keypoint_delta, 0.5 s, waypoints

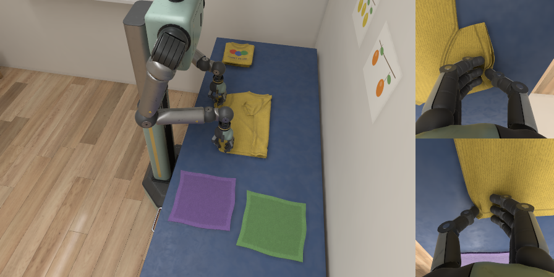R 84 1272 1014, -1 100 0, 99 1 -17, 20, tips 0 -20 145, 23 18 146, 0 18 146, -23 18 146. L 63 1275 1356, 0 100 -1, -99 0 17, 3, tips 0 9 141, 23 -10 144, 0 -11 144, -23 -11 144. Base. Camera 2071, 0 77 64, 100 0 0

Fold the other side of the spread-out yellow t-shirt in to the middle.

R504502499511500498486500503t500510498i500494500m500493500r500494499 L504502500505500499496500500t500489496i500507499m500507499r500506499 B500500500
